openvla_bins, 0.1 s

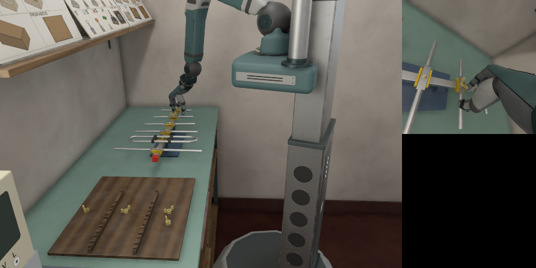R -104 -106 1590, 14 90 40, -79 -14 60, 19, tips 15 24 125, 15 72 126, 6 44 74. Base. Camera 623, -3 -92 -39

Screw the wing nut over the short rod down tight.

128 130 124 128 126 127 45 128 128 128 128 127 128 128 128 128 128 128 128
